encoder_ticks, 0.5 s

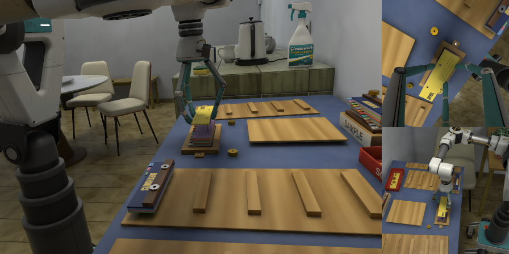R joints 101 9 -89 96 -87 91 81, 430 128 879, 1 1 -100, -99 -11 -1, 57, tips 0 -37 199, 30 17 199, -29 17 199. Torso joints 253. Camera 606 -539 1084, -27 91 -32, 96 26 -8
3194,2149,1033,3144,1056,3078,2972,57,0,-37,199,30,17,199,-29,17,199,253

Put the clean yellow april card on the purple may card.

3188,2148,1028,3145,1049,3072,2972,42,0,-32,199,29,14,199,-29,13,199,253
